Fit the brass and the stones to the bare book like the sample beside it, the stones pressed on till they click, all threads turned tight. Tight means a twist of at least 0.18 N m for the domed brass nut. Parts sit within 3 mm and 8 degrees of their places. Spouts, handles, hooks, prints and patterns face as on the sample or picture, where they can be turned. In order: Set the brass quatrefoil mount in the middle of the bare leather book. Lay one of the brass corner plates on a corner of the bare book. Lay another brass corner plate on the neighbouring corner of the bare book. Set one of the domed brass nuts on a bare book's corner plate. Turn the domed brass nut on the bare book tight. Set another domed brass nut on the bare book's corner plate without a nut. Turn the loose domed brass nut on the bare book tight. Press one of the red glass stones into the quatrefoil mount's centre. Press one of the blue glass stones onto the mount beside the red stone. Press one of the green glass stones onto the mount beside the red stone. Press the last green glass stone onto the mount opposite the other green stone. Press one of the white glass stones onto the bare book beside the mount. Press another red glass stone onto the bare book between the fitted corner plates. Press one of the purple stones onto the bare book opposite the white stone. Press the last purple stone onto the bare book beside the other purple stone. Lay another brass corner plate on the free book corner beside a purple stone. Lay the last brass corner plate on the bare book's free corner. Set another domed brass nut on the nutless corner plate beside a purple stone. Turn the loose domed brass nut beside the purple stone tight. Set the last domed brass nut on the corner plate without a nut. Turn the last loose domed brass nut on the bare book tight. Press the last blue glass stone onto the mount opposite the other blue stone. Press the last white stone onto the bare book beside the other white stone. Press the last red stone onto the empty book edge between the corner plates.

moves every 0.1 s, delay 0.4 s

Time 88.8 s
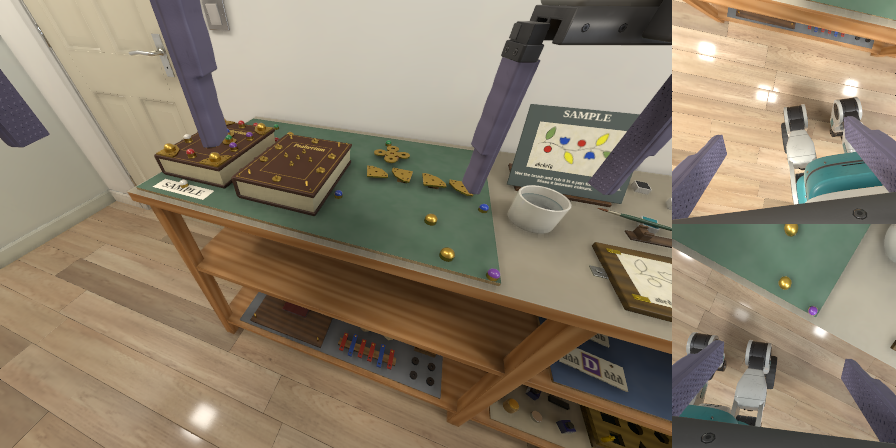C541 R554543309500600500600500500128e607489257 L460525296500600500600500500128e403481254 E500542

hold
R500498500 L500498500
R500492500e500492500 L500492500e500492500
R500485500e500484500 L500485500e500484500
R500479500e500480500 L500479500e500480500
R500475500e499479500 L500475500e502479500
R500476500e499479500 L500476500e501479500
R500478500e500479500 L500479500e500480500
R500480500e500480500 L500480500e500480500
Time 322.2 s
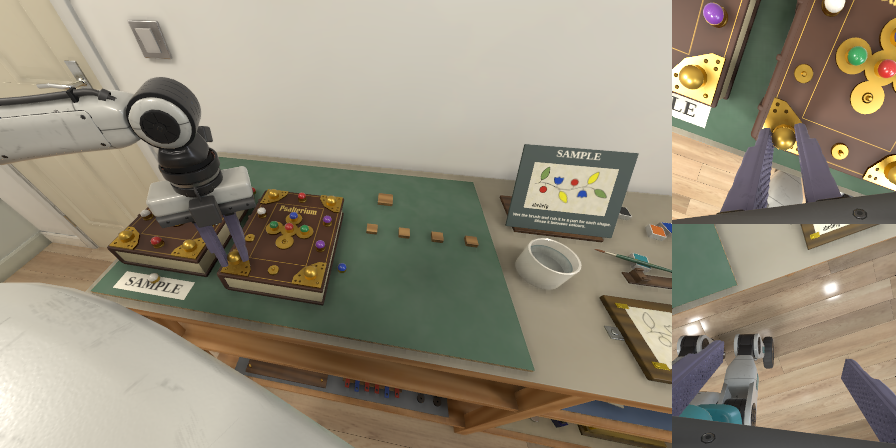C546 R597553249500600500580500440128e622512183 L453602321500600500594500535024e382536298 E527546

L500505500
L500503500
hold
hold
L500500500500523500500
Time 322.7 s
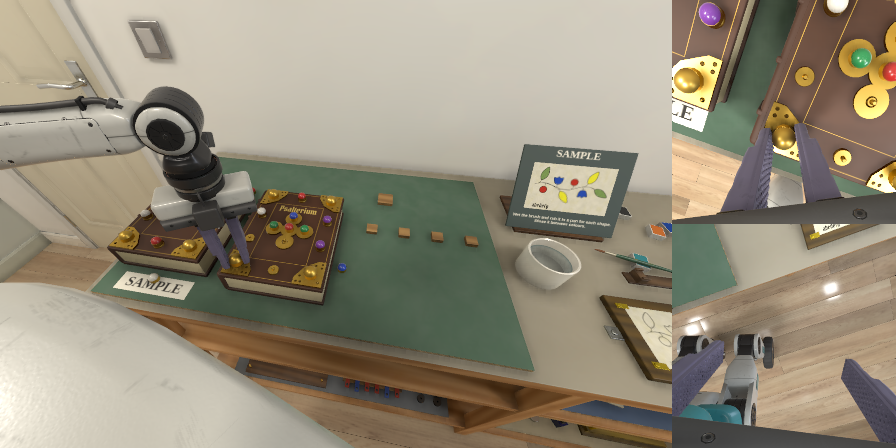C546 R597553249500600500580500440128e622512183 L453605322500600500594500535024e381537298 E527546

L500499500500546500500
L500499500500553500500
L499499500500553500500
L499499500500554500500e499499498
L499499500500554500500
L499499500501554500500
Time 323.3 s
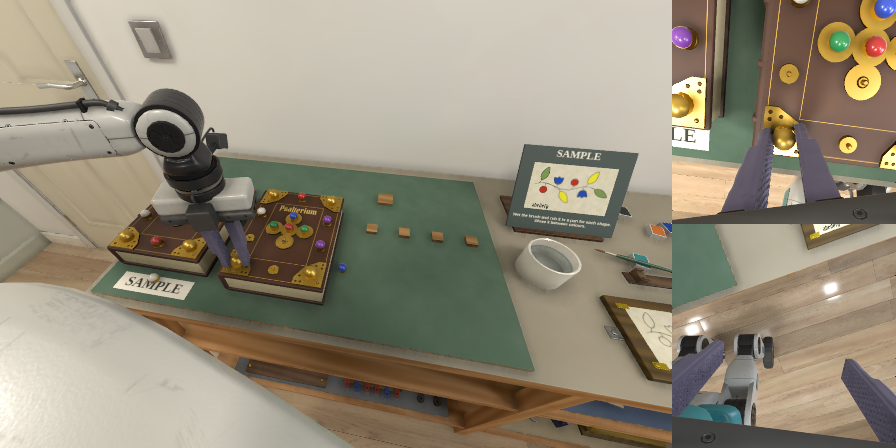C546 R597553249500600500580500440128e622512183 L453605322500600500600500501024e381537298 E527546

L499499500501554500500
L499499501500554500500
L499500501500554501500e501496500
L499500501501554500500
L499499501501554500500
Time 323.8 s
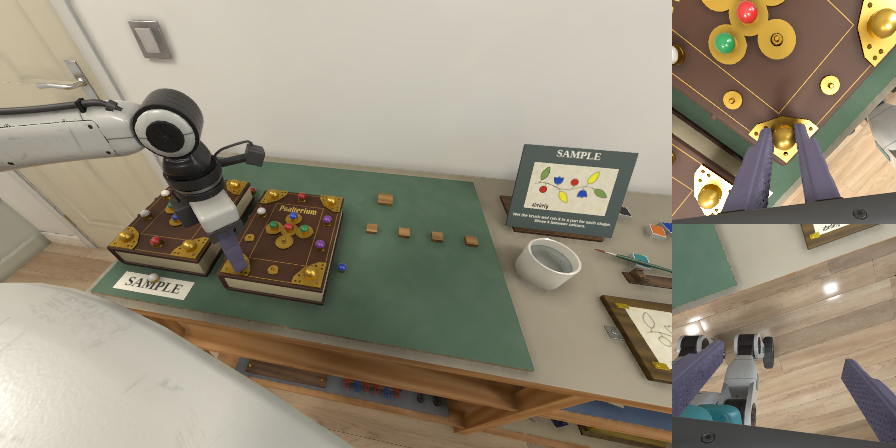C546 R597553249500600500580500440128e622512183 L453605322501600500544500410023e381538298 E527546

L499499501501554500500
L499499501501554500500
L499499501501553500500
L499499501501553500500
L499500501501554500500
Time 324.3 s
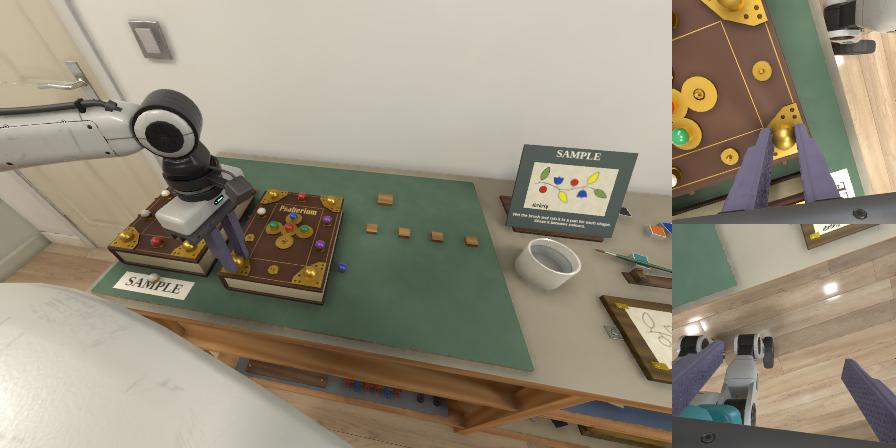C546 R597553249500600500580500440128e622512183 L453605322501600499446500416023e381537298 E527546

L499500501501554500500
L499500501501554500500e500497499
L500499501501554500500
L500500501501554500500
L500500501500550500512
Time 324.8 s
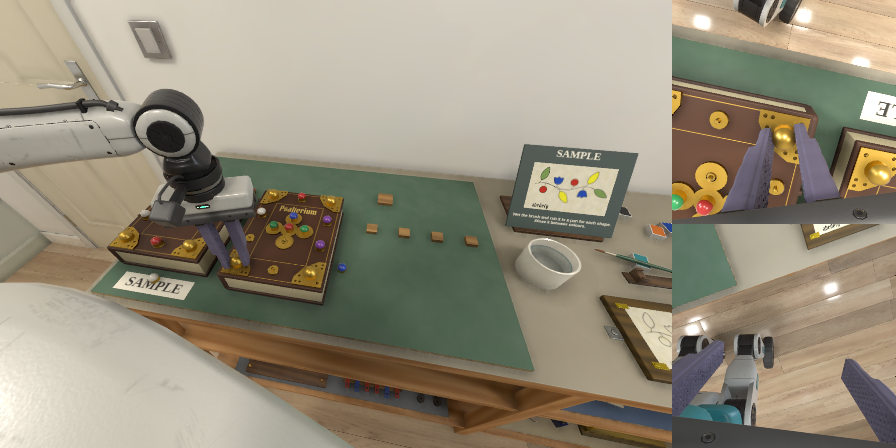C546 R597553249500600500580500440128e622512183 L453605322500600499400500502023e381538298 E527546

L500500501500531500500
L500500501500511500500
hold
L500500500500496500500
L500500500500477500500
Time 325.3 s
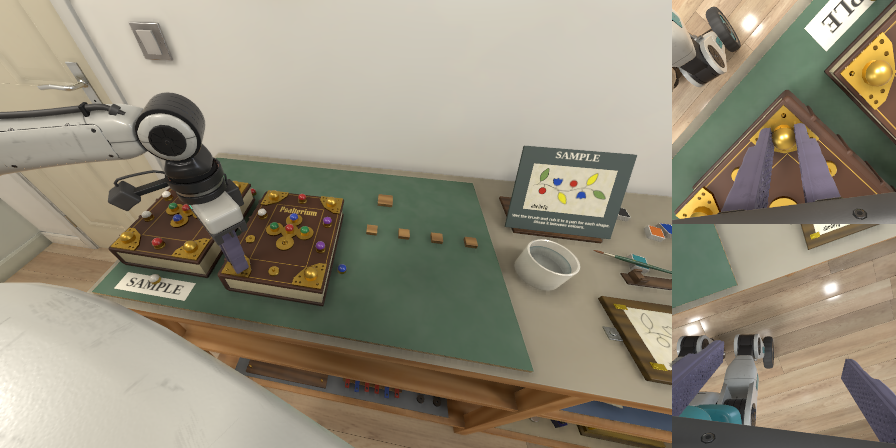C546 R597554249500600500580500440128e622512183 L453606322500600500444500583023e381538298 E527546

L499500500500456500500
L499500500500446500500
L500500500500444500500
L501500500500444500500
L500500500500445500500
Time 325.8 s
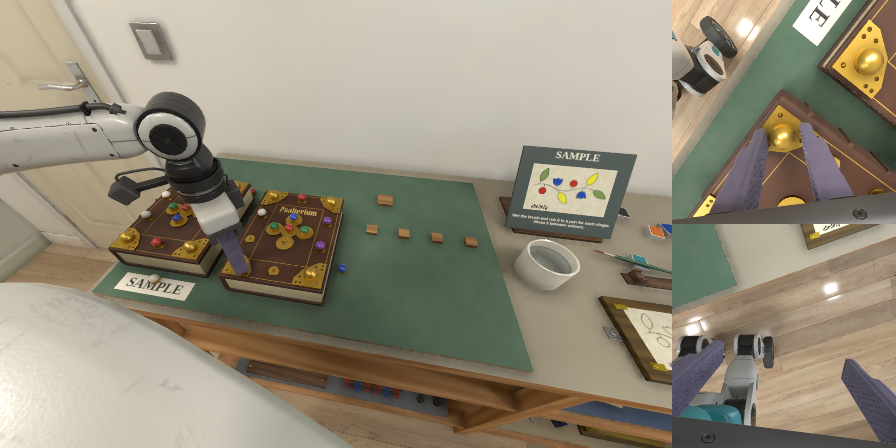C546 R597554249500600500580500440128e622512183 L453606322500600500429500570035e381538298 E527546

Re499500500 L500500500500445500500e500497499
L500500500500444500500
L500499500500444500500
L500500499499445500500
L500500500500445500500
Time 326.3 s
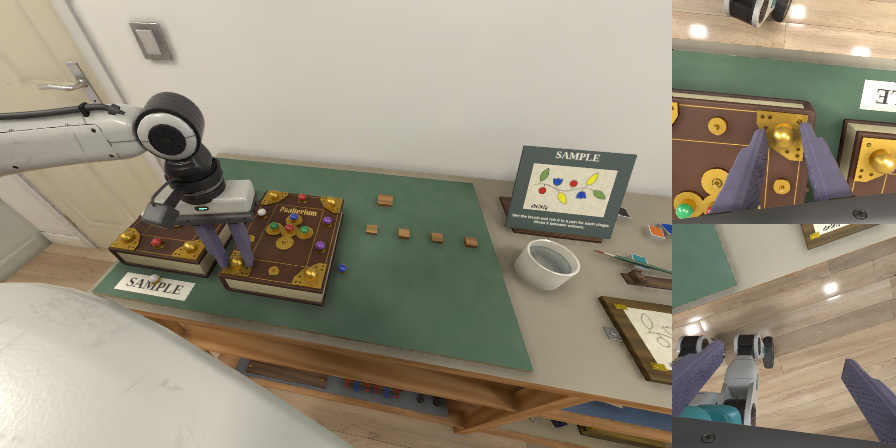C546 R597554249500600500580500440128e622512183 L453606322500600500404500473035e381538298 E527546

L500500500500445500500
L500500500499444500500
L500500500499444500500
Re500501500 L500500500500445500500e501496501
L500500499500445500500
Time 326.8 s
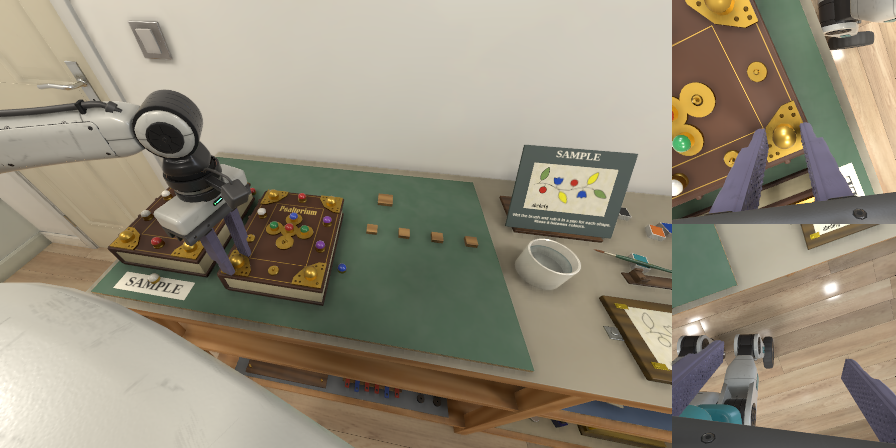C546 R597553249500600500580500440128e622512183 L453605322501600500477501403035e381538298 E527546

L500499500500444500500
L500501500499444500500
L500501500499445500500
L500500500500445500500
L500500500500444500500
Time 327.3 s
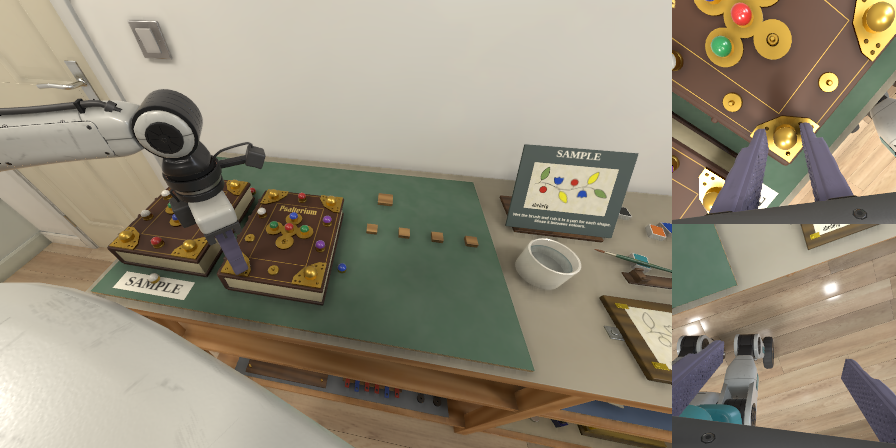C546 R597553249500600500580500440128e622512183 L453605322500600501573500432035e381537298 E527546

L500500500500444500500
L500500500500445500500
L500500500500445500500
L500500500500445499500e500498498
L500500500500448499500
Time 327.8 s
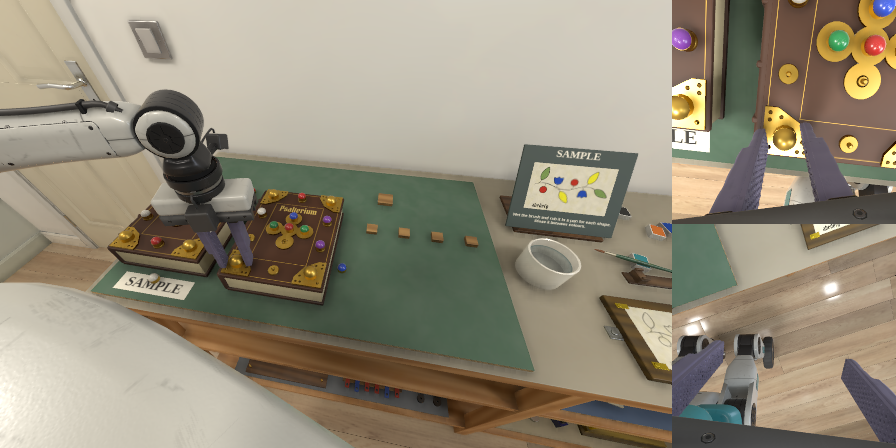C546 R597553249500600500580500440128e622512183 L453605322500600500595500531035e381537298 E527546

L500500500500468500500
L500500500499489500500
hold
hold
L500500500501500500464
